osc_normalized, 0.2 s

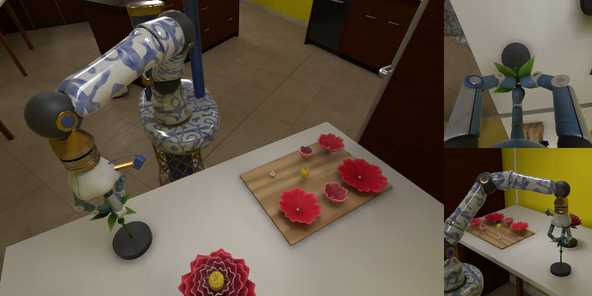R 543 -204 160, 4 2 -100, 87 -50 3, 11, tips 0 -13 132, 12 6 133, -13 6 132. Base. Camera 902 -59 619, -69 22 -69, 33 94 -3

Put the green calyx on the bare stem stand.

[-0.002, -0.002, -0.030, 0.000, 0.000, 0.000, 1.00, 0.000, 0.000, 0.000, 0.000, 0.000, 0.000, -0.001, 0.007, 0.007, 0.000, 0.000, 0.000]
